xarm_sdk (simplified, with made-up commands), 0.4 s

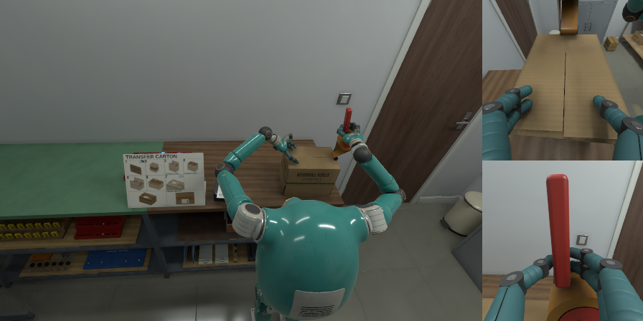R 514 -298 443, 100 -8 -2, -8 -98 16, 15, tips 0 -18 145, 12 15 146, -12 15 146. L 527 -67 247, 3 -78 -63, -100 2 -8, 92, tips 0 55 145, 12 -54 147, -12 -54 147. Base. Camera -538 330 1135, 75 -7 -66, -6 -100 4
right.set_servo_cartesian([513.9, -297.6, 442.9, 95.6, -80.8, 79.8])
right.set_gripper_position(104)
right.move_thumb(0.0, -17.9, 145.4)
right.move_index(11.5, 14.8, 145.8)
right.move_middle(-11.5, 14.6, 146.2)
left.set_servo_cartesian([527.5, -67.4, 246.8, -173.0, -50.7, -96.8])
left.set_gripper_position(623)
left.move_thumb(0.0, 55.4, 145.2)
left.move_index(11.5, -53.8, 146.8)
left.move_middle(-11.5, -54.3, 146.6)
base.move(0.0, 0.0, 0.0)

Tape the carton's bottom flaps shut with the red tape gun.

right.set_servo_cartesian([515.7, -292.8, 433.2, 96.6, -80.6, 78.9])
right.set_gripper_position(4)
right.move_thumb(0.0, 10.2, 131.4)
right.move_index(11.5, -10.0, 133.9)
right.move_middle(-11.5, -8.4, 135.2)
left.set_servo_cartesian([527.5, -68.1, 232.1, -174.3, -49.8, -96.1])
left.set_gripper_position(665)
left.move_thumb(0.0, 59.9, 145.2)
left.move_index(11.5, -53.6, 146.6)
left.move_middle(-11.5, -58.3, 147.0)
